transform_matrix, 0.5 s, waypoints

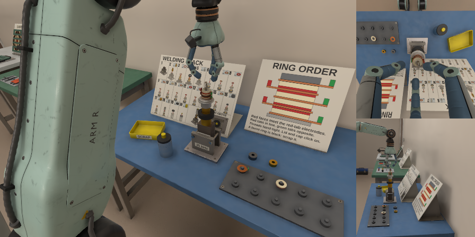R 480 44 318, -1 -1 -100, 50 87 -1, 42, tips 0 -33 146, 23 13 146, -23 13 146. Base. Camera -42 -220 559, 66 50 -57, 55 -83 -8
matrix: -0.867 0.499 -0.008 0.480 0.499 0.867 -0.012 0.044 0.001 -0.014 -1.000 0.318; gripper: 0.042; thumb: 0.000 -0.033 0.146; index: 0.023 0.013 0.146; middle: -0.023 0.013 0.146
base: 0.000 0.000 0.000

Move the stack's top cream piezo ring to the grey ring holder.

matrix: -0.867 0.499 -0.006 0.483 0.499 0.867 -0.004 0.051 0.003 -0.006 -1.000 0.265; gripper: 0.036; thumb: 0.000 -0.028 0.145; index: 0.020 0.011 0.145; middle: -0.020 0.011 0.145
